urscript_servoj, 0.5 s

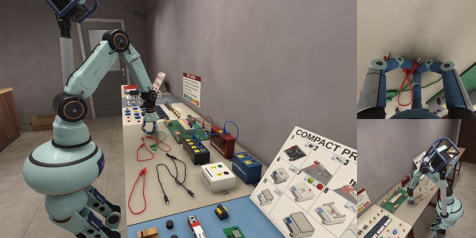R joints -28 29 119 -9 25 37, 360 198 17, 1 0 -100, 100 -3 1, 8, tips 0 -16 132, 4 6 131, -9 7 129. Torso joints 287. Base. Camera 236 -915 499, 25 91 -33, 96 -27 -1
servoj([-0.4823, 0.5121, 2.0841, -0.1532, 0.4345, 0.6498])
rq_move(241)
set_thumb([0.000, -0.016, 0.132])
set_index([0.004, 0.006, 0.131])
set_middle([-0.009, 0.007, 0.129])
set_torso([0.287])
set_base([0.000, 0.000, 0.0000])

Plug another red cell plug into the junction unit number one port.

servoj([-0.6289, 0.5882, 1.9211, -0.1525, 0.5274, 0.7397])
rq_move(254)
set_thumb([0.000, -0.011, 0.129])
set_index([0.000, -0.001, 0.126])
set_middle([-0.007, 0.004, 0.127])
